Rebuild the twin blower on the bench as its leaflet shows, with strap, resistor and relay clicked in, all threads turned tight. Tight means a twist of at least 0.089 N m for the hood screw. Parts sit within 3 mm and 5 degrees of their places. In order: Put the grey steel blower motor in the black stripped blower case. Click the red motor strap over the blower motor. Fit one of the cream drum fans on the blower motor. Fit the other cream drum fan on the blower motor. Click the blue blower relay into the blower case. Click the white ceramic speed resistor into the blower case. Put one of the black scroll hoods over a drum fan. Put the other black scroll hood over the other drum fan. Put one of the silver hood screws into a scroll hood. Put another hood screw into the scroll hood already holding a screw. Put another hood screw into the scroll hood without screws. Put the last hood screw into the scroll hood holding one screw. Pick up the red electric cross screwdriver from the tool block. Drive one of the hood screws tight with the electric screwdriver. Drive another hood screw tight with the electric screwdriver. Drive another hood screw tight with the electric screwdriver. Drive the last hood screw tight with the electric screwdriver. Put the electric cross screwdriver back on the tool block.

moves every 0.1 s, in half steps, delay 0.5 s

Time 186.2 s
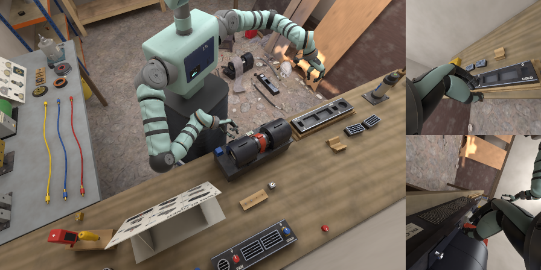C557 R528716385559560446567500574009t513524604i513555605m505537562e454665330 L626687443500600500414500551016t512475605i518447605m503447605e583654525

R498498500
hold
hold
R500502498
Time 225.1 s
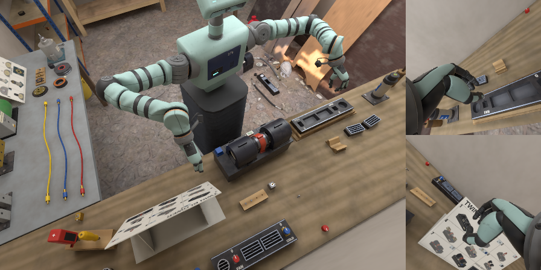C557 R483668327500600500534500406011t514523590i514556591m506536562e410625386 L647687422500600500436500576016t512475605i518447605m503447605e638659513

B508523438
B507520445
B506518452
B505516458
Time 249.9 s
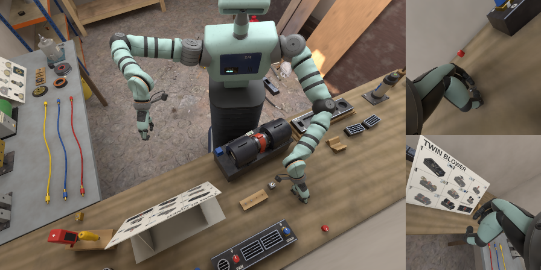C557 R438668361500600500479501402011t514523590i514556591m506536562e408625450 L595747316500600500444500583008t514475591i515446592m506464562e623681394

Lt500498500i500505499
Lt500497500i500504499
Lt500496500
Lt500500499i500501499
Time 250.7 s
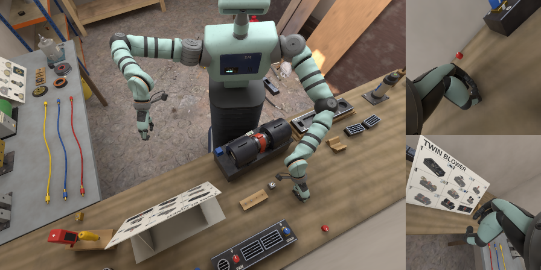C557 R438668361500600500479501402011t514523590i514556591m506536562e408625450 L595747316500600500450500586000t514468591i516457592m506464562e625680395

L502496502t500498499i500503499m500500497
L502494502i500502499
L502490502
L500486502
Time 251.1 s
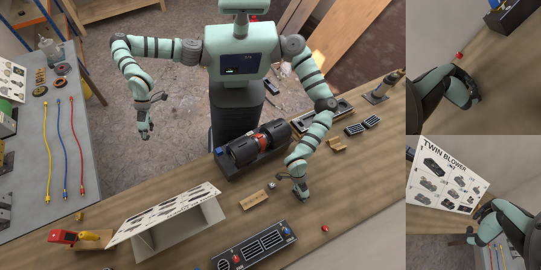C557 R438668361500600500479501402011t514523590i514556591m506536562e408625450 L595747316500600500450500586000t515469590i516457591m506464561e625680395

L500484502
L502484502
L502482502
hold
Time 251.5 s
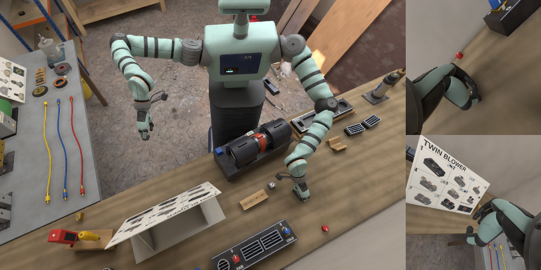C557 R438668361500600500479501402011t514523590i514556591m506536562e408625450 L595746316500600500450500586000t515469590i516457592m506464557e625680395

hold
hold
Rt500499501i500501502m500500501
Rt501494507i500508509m499501510
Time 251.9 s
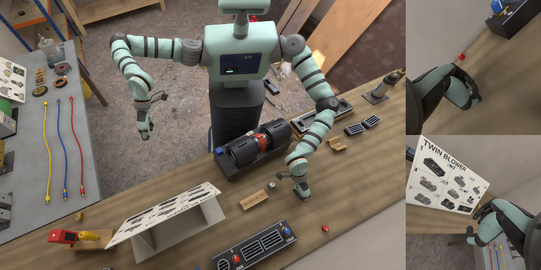C557 R438668361500600500479501402011t514523590i514556591m506536562e408625450 L595744316500600500450500586000t515469590i516457592m506464557e626679395

Rt500483514i500520514m498510528
Rt500475512i503528510m499535539 L502496502
Rt500473505i504522504m500546532
Rt498482500i505511500m502542515
Ri504505499m502524502
Rm501511499
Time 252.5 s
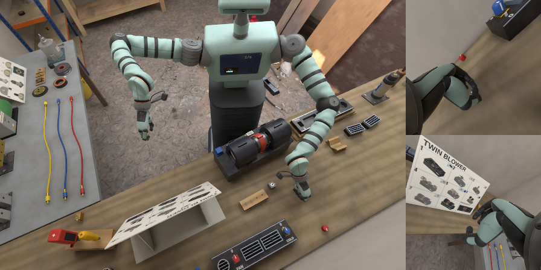C557 R438668361500600500479501402017t515520595i514561598m505536568e408625450 L595743316500600500450500586000t515469590i516457592m506464557e626679395

hold
hold
hold
Rt500505501i500494500m500494500 L500468502498502496500
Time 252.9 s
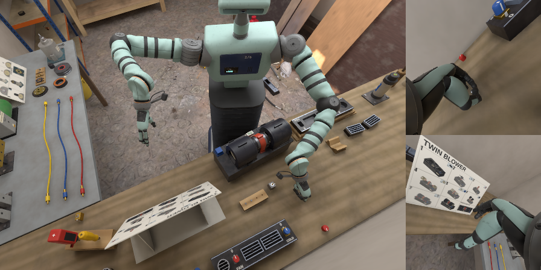C557 R438668361500600500479501402081t514491604i518587605m505583606e408625450 L595743316500600500450500586000t515469590i516457592m506464557e626679395

Rt500511501i500489500m500488500 L498438502498504492500
Rt500513501i500488500m500487500 L494420502500508486500
Rt500513500i500489500m500488500 L488414502500512480500
Rt500511500i500487500m500488500 L480412502498514476500i500503498e492456482
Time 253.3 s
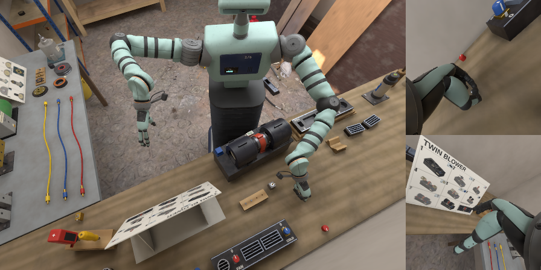C557 R438668361500600500479501402081t513490603i520588605m506589605e408625450 L595743316500600500450500586000t515469590i516457592m506464557e626679395

Rt500512500i500488500m500488500 L474416502498516474500i501503498
Rt500512500i500488500m500488500 L470424500498516470500t501497499i501504497m500499499
Rt500511500i500488500m500488500 L468430500498516470500m500499498
Rt500510500i500495500m500490500 L468432502498518470500
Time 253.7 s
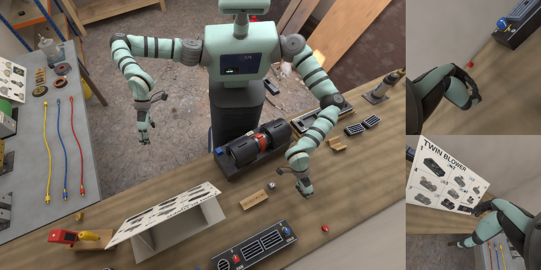C557 R438668361500600500479501402063t513501605i520576605m505577605e408625450 L594730316508600499454505589000t515469590i516457592m506464557e628674394

Rt500508500i500495500m500495500 L468434502498518470500t500498499i500503498
Rt500504500m500497500 L468438502498516470500i500502499
R506496500t500501500i500498500 L468442502498516470500m500501501
R530492492500498500500t501505498i500497499m500496499 L468446502498518470500e468472486
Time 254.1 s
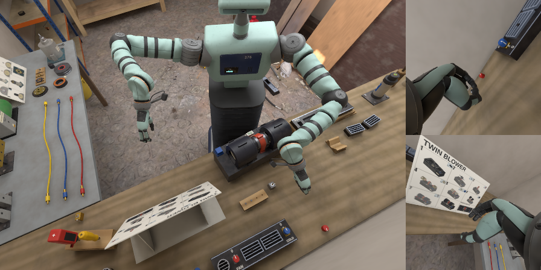C557 R438668361500600500479501402031t513516605i520559605m505561605e408625450 L588711315531595494469516594000t515469590i516457591m506463556e624664389

R556486482500496500500t500502500i500499500m500499500 L468450502498518470500e470472488
R578480471500494500500 L470456502498518470500
R594478465500494500500t500499501 L470460502498516470500
R600478465498494500500t500499500 L468464502498516472500
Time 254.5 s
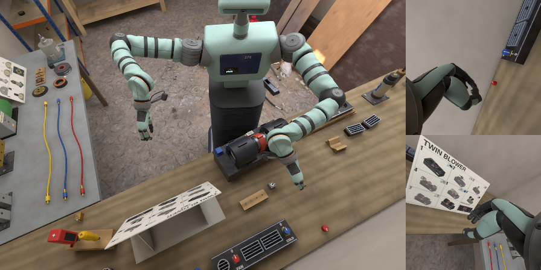C557 R438668361500600500479501402020t513523605i520555605m505555605e408625450 L582699315548587488484522596000t515469590i516457592m506463555e620660387

R598476465498492500500 L470466502498518472500
R596476465500492500500 L468468504498518470500
R598476465498492500500e557480426 L468470504496518470500
R598478465498494500500 L470474504496518472500
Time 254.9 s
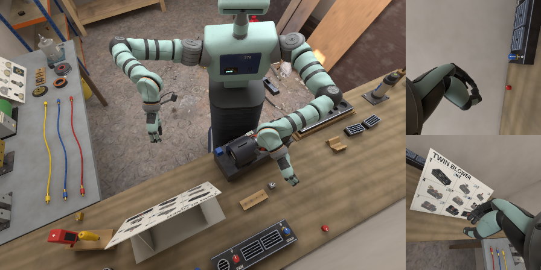C557 R451666355500600501482501402016t513525605i520554605m505554605e410624441 L575688315564573478503526597000t515469590i516457592m506464556e613654384

R598478465498494500500 L470474504498518472500
R598478465498492500500 L470478504498516470500
R598478465498492498500 L470480502498516470500
R596478465498492498500 L470480502498518470500
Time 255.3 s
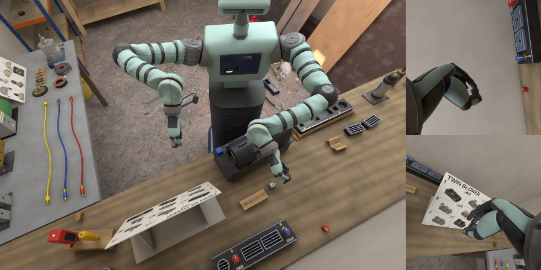C557 R475661346500600501489501401017t513524604i520554605m505554605e422619420 L567680315577554466524525594000t515469590i516457592m506464556e606650383

R596478465498492500500 L468480504498518472500e482478500
R598478465498494500500 L470482504498518472500e480478500
R598478465498494500500 L470482504498518470500e480482500
R596478463498492500500 L470484504498518470500e480484500
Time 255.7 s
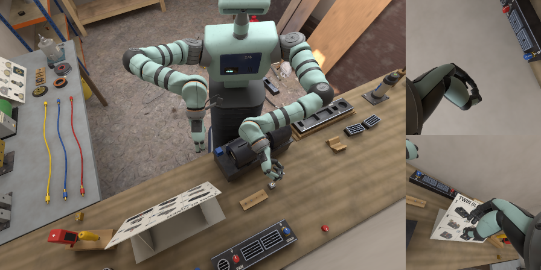C557 R496657337500600501494501400017t513524604i520554605m505554605e438616406 L560675315582536455541519589000t515469590i516457592m506464556e601647382

R596478463498492498500 L472486502498516472500e480486500
R594478463496492498500 L476488502498514478500
R590484465496494500500 L482492504498510484500
R578506471496494500500 L490494504498506492500
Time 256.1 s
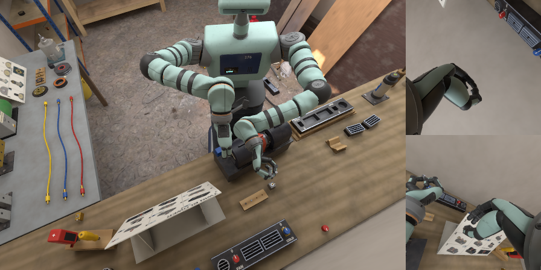C557 R517653329499600501499501400017t513524604i520554605m505554605e457615396 L553671314581516443556510582000t515469590i516457592m506464556e597643382

R560528480
R532540488498498498500
R508540496498498498500
R498524500
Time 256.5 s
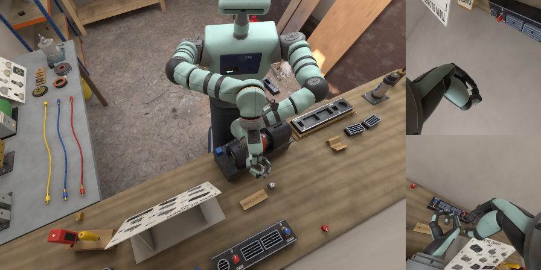C557 R538649320499600501504501400017t513524604i520554605m505554605e481617392 L547669314576501435565500576000t515469590i516457592m506464556e594640382

hold
hold
L502496504
hold
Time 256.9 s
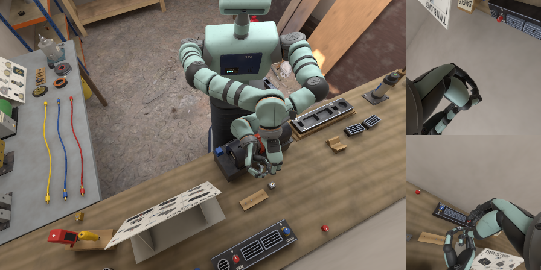C557 R547657317500600501507501400017t513524604i520554605m505554605e490623390 L547669314575500434566500575000t515469590i516457592m506464556e594640382

hold
hold
R498498504
hold
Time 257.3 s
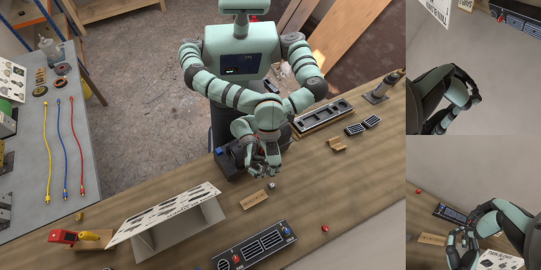C557 R547658316500600500507500400017t513524604i520554605m505554605e490623390 L547668314575500434566500575000t515469590i516457592m506464556e594640382

L498496504
hold
hold
hold
R498498504496492500500t500502500i500498500m500499500
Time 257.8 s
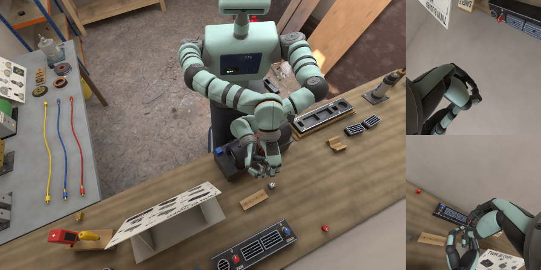C557 R546658316500600500507500400017t513524604i520554605m505554605e490623390 L547668314575500434566500575000t515469590i516457592m506464556e594640382

R498500504494484500500t500506499i499497499m500497499
R498502504490478500500t500501500i500499500m500499500
R498502506488472500500t500505499i500497499m500498499e468504494
R498504506488470500500t500499500i500501500m500500501
R498504506488472500500i500501500
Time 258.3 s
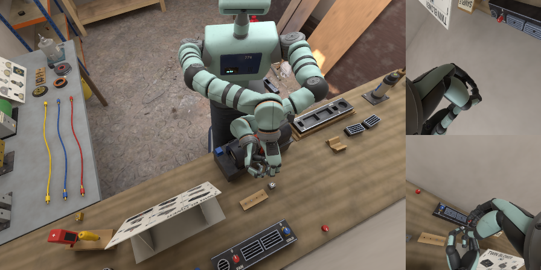C557 R547658316500600500508500400017t513524604i520554605m505554605e490623390 L547668314575500434566500575000t515469590i516457592m506464556e594640382

R498504504490472500500t500498501
R498504504490474498500
R500506504492480498500
R500508502496488500500
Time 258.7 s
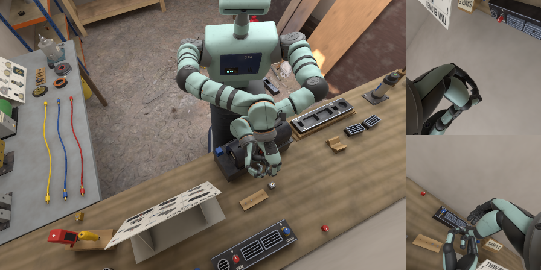C557 R546659317500600491528491405010t513529604i520551605m505552605e481624389 L547668314575500434566500575000t515469590i516457592m506464556e594640382

R500510502498494500500
R500510502
R500506502
hold
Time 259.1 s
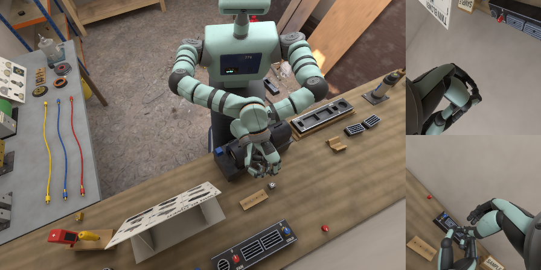C557 R546661317503599484544485412013t513527605i520552605m505552606e475627388 L547668314575500434566500575000t515469590i516457592m506464556e594640382

hold
hold
hold
R500500504
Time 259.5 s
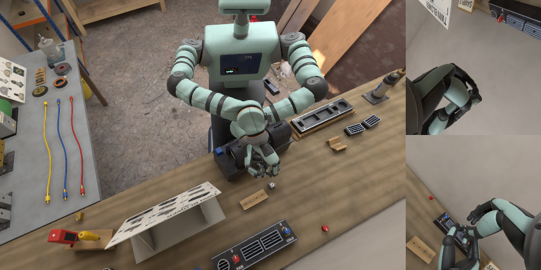C557 R546663316504598483548483414013t513527605i520552605m505552606e473629388 L547668314575500434566500575000t515469590i516457592m506464556e594640382

R500502504
R498502504
R498502504
R500502502t499499500
R500502502
Lt500498500i501503498
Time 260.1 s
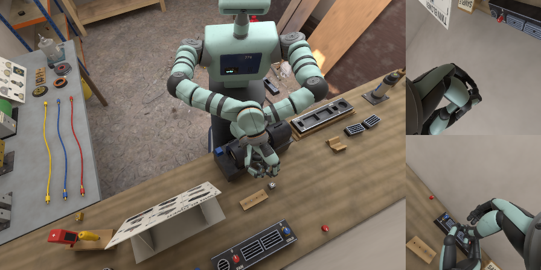C557 R546664316504598483548483414013t513527605i520552605m505552606e473629388 L547668314575500434566500575000t515469590i516457592m506464556e594640382

hold
hold
Rt498498500
Lt500497499i500504497
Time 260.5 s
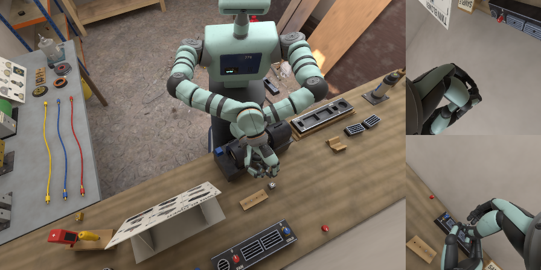C557 R546665316504598483548483414013t513527605i520552605m505552606e473630388 L546668314575500434566500575000t515469590i516457592m506464556e594640382

Lm500499499
hold
hold
R500498504t500504500i500496500m500494499
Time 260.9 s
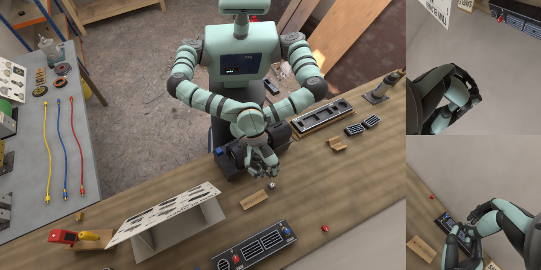C557 R546665316504598483548483414012t513527604i520552605m505552606e473630388 L547668314575500434566500575000t515469591i517457592m506463556e594640382

R500500504 Lm500500499
Rt500504500i500496500m500494500
Rt500504500i500496500m500495500
Rt500505500i500496500m500495500
Rt500499500i500495500m500501500
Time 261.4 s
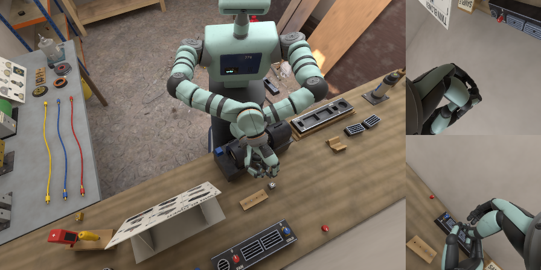C557 R546665316504598483548483414013t513527604i520552605m505552606e473630388 L546668314575500434566500575000t515469591i516457592m506462555e594640382

Rt500503499i500499500m500498499
hold
hold
hold
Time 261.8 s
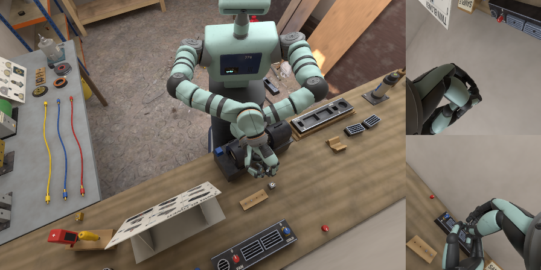C557 R546666316504598483548483414004t513530605i520547605m506545606e473630388 L547668314575500434566500575000t515469591i516458591m506462554e594640382

hold
hold
hold
hold
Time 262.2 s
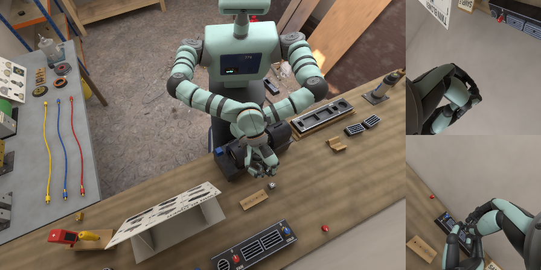C557 R546666316504598483548483414003t513530605i520546606m506545605e473630388 L547668314575500434566500575000t515469591i516458591m506462554e594640382

hold
Lt500498499i500502499
Lt500501500i500501500
Li500499500
Lt500502500i500498500
Lt500503500i500497500
Lt500503500i499496500
Lt499508500i498488500m500501503
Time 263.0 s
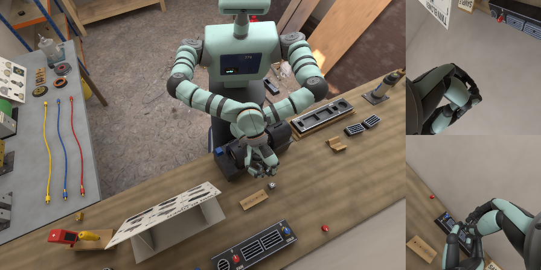C557 R546666316504598483548483414003t513530605i520547606m506545605e473630388 L547668314575500434566500575000t515469591i516458591m506462554e594640382

Lt499506500i498487500m500500505
Rt501503499i499499499 Lt499504499i498488500m499501506
Rm500499500 Li499496500m499500505
Lt500498500i500501501
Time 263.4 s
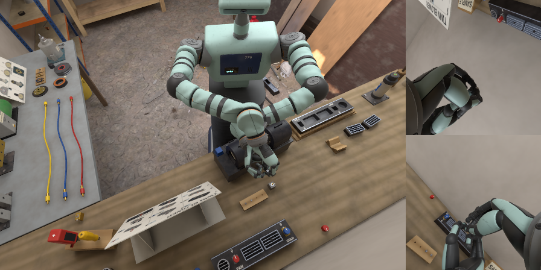C557 R546666316504598483548483414003t513530605i520547606m506545605e473630388 L547668314575500434566500575000t515472591i516456591m506462554e594640382

Li500503501
Li500503500m500500501
L500498504
L500500504
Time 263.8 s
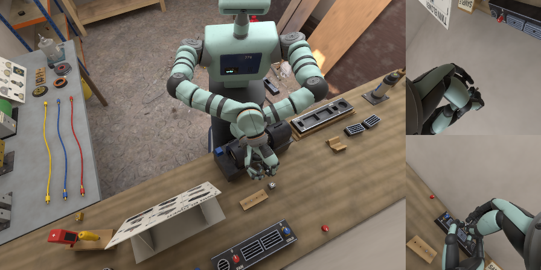C557 R546666316504598483548483414003t513531605i520547605m506544605e473630388 L547668314575500434566500575012t514478591i514442591m505463560e594640382

hold
L500504502
L500508502
L500512504
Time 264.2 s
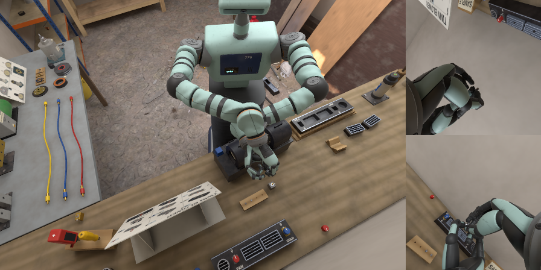C557 R546666316504598483548483414003t513531604i520547605m506545606e473630388 L547668314575500434566500575010t514476591i514445592m505463562e594640382

L500518504
Rt499502500m499498499 L500522504
L498522506
L496518506
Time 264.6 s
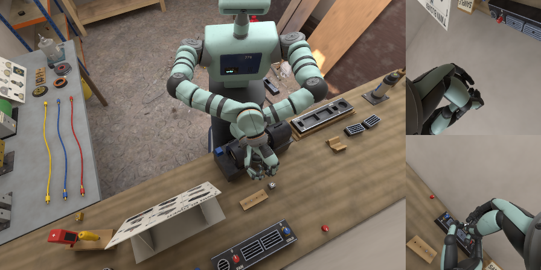C557 R546666316504598483548483414003t513531604i520547605m506545606e473630388 L546670314575500434566500575009t514476591i514445591m505463562e594641382

hold
hold
hold
hold
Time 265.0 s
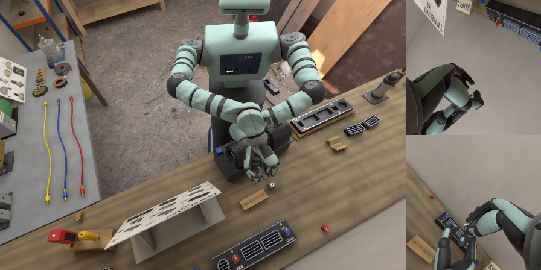C557 R546666316504598483548483414003t513530605i520547605m505544606e473630388 L546675315575500434566500575009t514476591i514445591m505463562e593645382

hold
hold
L502496502
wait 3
L530496518e526490500
L560492532e558486502
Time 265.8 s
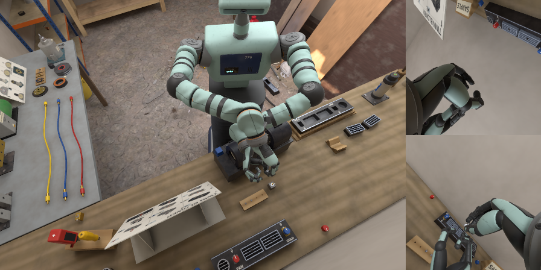C557 R546666316504598483548483414003t513531605i520547605m505544606e473630388 L546676315575500434566500575009t514476591i514445591m505463562e593646382

L584490539e582486507
L596490545502498502500e592486515
L600492549504492514500e594494521
L600496549508484528500e592500527
L592502545512478542500e586504531
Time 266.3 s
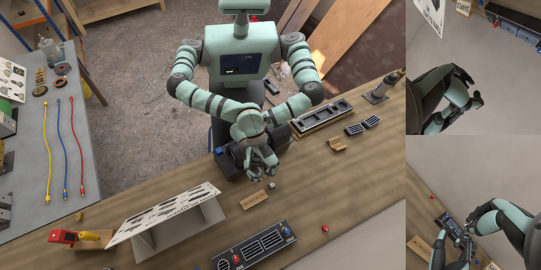C557 R546666316504598483548483414003t513531605i520547605m505544606e473630388 L550676317575500434566500575009t514476591i515445591m505463562e600644382

L582504539514474552500e574504533
L576506537516474556500e574498539
L576506539516474558500e576492547
L578508539516472558500e576488555
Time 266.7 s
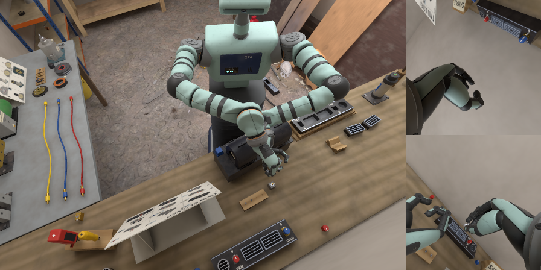C557 R546666317504598483548483414003t513531605i520547605m505544606e473630388 L571675326576508436564503577009t514476591i515445591m505463562e621642387

L578508537516472558500
L578506537516472558500
L578508537516474558500
L578508537516474558500
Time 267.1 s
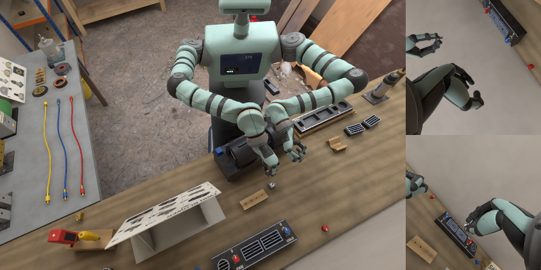C557 R546666316504598483548483414003t513531605i520547605m505544606e473630388 L587678334577540450549514586009t514476591i515445591m505463562e634641393

L578510537516474556500
L578510537516474556500
L574508537516476554500
L560506530512482544500
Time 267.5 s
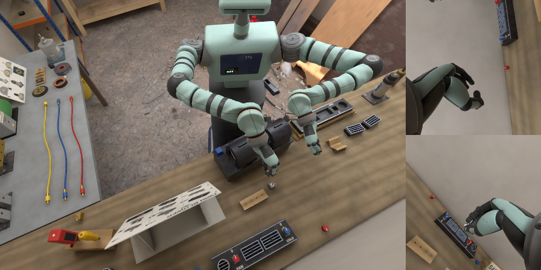C557 R546666316504598483548483414003t513531605i520547605m505544606e473630388 L606682344555579474520518596009t514476591i515445591m505463562e655637412

L542504520508486532500
L520500512506492518500
hold
hold
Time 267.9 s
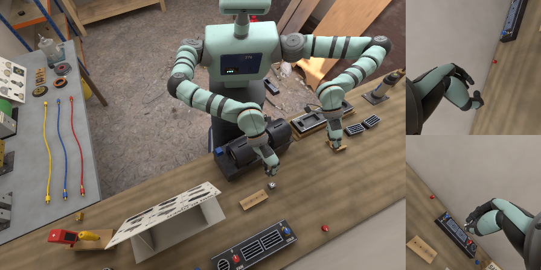C557 R546666316503598483548483414003t513531605i520547605m505544606e473630388 L621685351525597491498510600009t514476591i515445591m505463562e664634429

hold
hold
hold
hold
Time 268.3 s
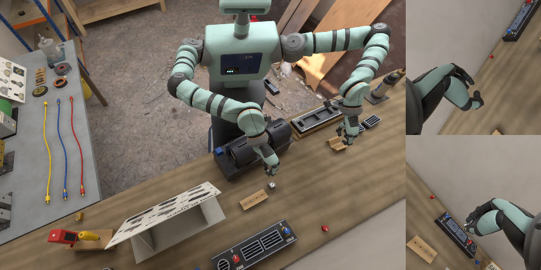C557 R546666317503598483548483414003t513531605i520547605m505544606e473630388 L630687356500600500486500599009t514476591i515445591m505463562e667631441

L496496502
hold
hold
hold
R490498516500488502500
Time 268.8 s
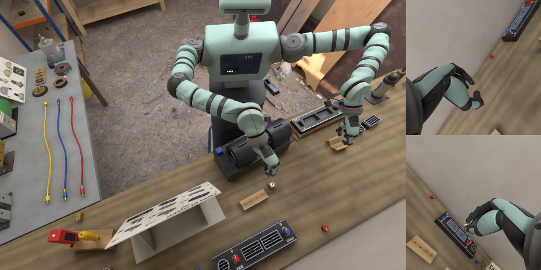C557 R546666317503598483548483414003t513531605i520547605m505544606e473630388 L630687356500600500486500599009t514476591i515445591m505463562e667631441

R484498530500478502500
R478500538502470502500
R474500544502466504500
R474500546502464504500
R476500546502462504500
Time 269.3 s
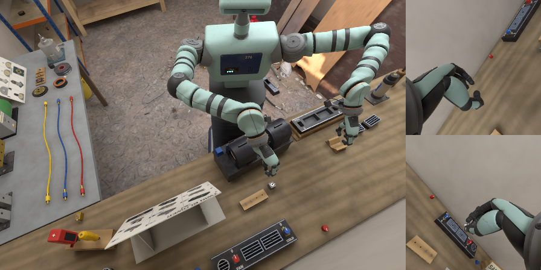C557 R546666317503599483549484414003t513531605i520547605m505544606e471631388 L630687356500600500486500599009t514476591i515445591m505463562e667631441

R476502548502462504500
R476504548502462504500
R476504550504462504500
R478504552504462504500
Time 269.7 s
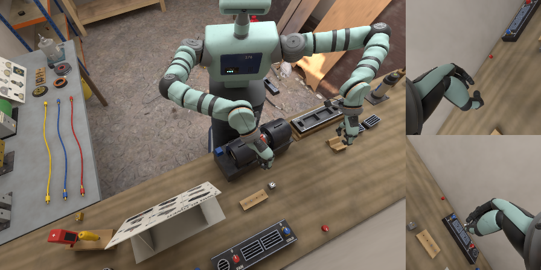C557 R542666325505599484568485428003t513531605i520547605m505544606e461633389 L629687356500600500486500599009t514476591i515445591m505463562e667631441

R480506552502464504500
R482508552502464504500e480512506
R482510556504462504500
R484510558504462504500
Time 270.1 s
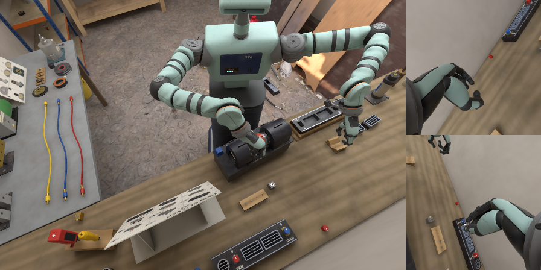C557 R538668335506599487586488450003t513531605i520547605m505544606e452637391 L630687356500600500486500599009t514476591i515445591m505463562e667631441

R486514560502462506500
R488516560502462506500
R490516564504462504500
R492518566504462504500
